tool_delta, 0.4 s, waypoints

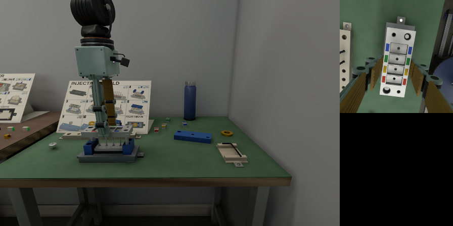R -207 193 518, 0 100 0, 0 0 -100, 57. Base. Camera 1089, 0 28 96, 100 1 0

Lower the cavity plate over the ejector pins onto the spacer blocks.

R500500516500500500495
